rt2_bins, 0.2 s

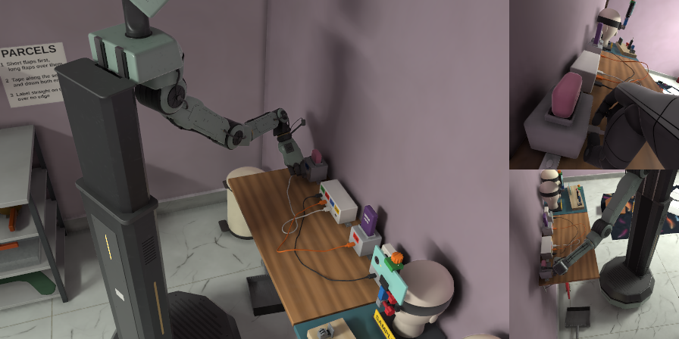R 687 -98 22, 24 -23 -94, -64 -77 2, 7, tips 20 36 129, 25 71 131, 8 54 76, -13 51 67. Base. Camera -644 -1002 1244, 60 53 -60, 67 -74 2

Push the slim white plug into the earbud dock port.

0 128 128 128 128 128 128 223 129 128 128 127 131 128 128 128 132 128 127 133 128 128 128
